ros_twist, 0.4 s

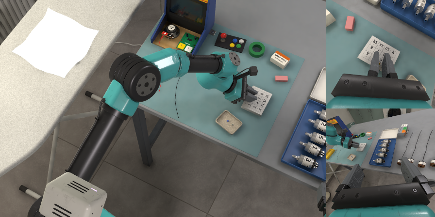R 546 -393 1034, 81 47 -34, 46 -88 -11, 94. L 761 4 863, 37 -67 -64, -88 -48 0, 12. Camera -38 -287 2350, 35 31 -89, 59 -80 -5

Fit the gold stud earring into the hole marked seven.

right_twist: {linear: {x: 0.000, y: 0.000, z: 0.000}, angular: {x: 0.00, y: 0.00, z: 0.00}}
right_gripper: {position: 0.094}
left_twist: {linear: {x: -0.001, y: -0.001, z: -0.006}, angular: {x: 0.00, y: 0.00, z: 0.00}}
left_gripper: {position: 0.012}
